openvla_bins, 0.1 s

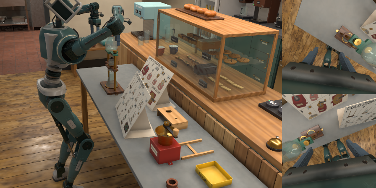R -162 -360 2078, -2 91 42, 19 41 -89, 109. L -363 -478 2403, -3 91 41, 66 33 -68, 69. Base. Camera 982, 3 -91 -42

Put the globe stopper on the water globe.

132 141 117 127 128 129 254 128 128 128 128 128 128 160 128 128 128
